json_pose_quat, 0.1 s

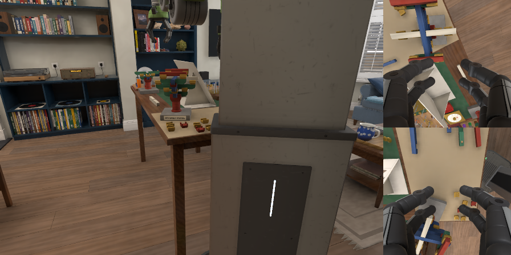R 522 126 1122, 0 0 -100, -88 -48 0, 41, tips 18 -28 146, 18 28 146, -18 28 147, -18 -28 146. L 553 460 1202, 1 0 -100, -2 100 0, 43, tips 18 29 146, 18 -30 146, -18 -29 147, -18 29 146. Base. Camera -619 106 1158, 93 16 -33, 16 -99 -1
{"right": {"position": [0.522, 0.126, 1.122], "rotation": [0.001, -0.861, 0.509, 0.000], "gripper": 0.041, "thumb": [0.018, -0.028, 0.146], "index": [0.018, 0.028, 0.146], "middle": [-0.018, 0.028, 0.147], "ring": [-0.018, -0.028, 0.146]}, "left": {"position": [0.553, 0.460, 1.202], "rotation": [0.005, -0.008, 1.000, -0.002], "gripper": 0.043, "thumb": [0.018, 0.029, 0.146], "index": [0.018, -0.030, 0.146], "middle": [-0.018, -0.029, 0.147], "ring": [-0.018, 0.029, 0.146]}, "base": [0.000, 0.000, 0.000]}

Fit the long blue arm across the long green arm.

{"right": {"position": [0.527, 0.125, 1.120], "rotation": [0.000, -0.861, 0.509, 0.002], "gripper": 0.040, "middle": [-0.018, 0.028, 0.146]}, "left": {"position": [0.558, 0.459, 1.200], "rotation": [0.003, -0.008, 1.000, 0.000], "thumb": [0.018, 0.030, 0.146], "middle": [-0.018, -0.029, 0.146]}, "base": [0.036, 0.000, 0.000]}
